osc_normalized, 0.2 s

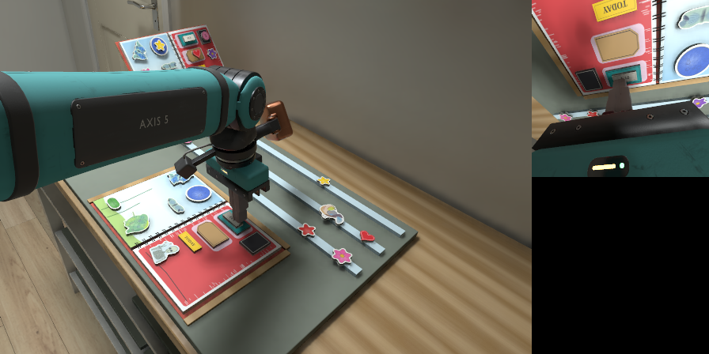R 704 134 51, 7 -7 -100, 9 99 -7, 0. Camera 345 -199 492, 64 50 -59, 66 -74 9

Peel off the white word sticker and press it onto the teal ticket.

[0.008, -0.001, 0.097, 0.016, 0.000, 0.000, 0.99]
